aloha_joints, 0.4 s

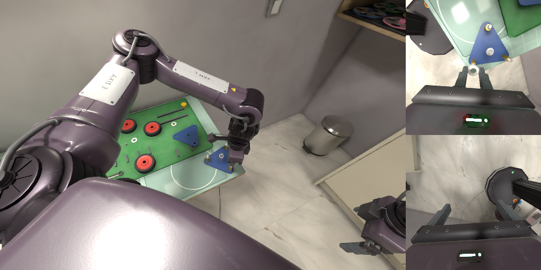R joints 128 68 -137 128 -73 5 69, 365 -292 970, 0 1 -100, -97 25 0, 110. L joints 94 27 -110 104 -71 -2 99, 427 83 900, 0 1 -100, 93 38 0, 26. Torso joints 768. Base. Head 30 54. Camera 119 34 1470, 51 30 -81, 50 -87 0
[1.632, 0.464, -1.928, 1.820, -1.241, -0.029, 1.727, 0.24, 2.242, 1.180, -2.390, 2.232, -1.274, 0.079, 1.213, 1.00, 0.768, 0.000, 0.000, 0.000, 0.525, 0.943]

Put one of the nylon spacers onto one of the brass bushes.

[1.574, 0.425, -1.946, 1.760, -1.202, -0.070, 1.708, 0.00, 2.235, 1.179, -2.393, 2.229, -1.267, 0.073, 1.211, 1.00, 0.772, 0.000, 0.000, 0.000, 0.523, 0.942]
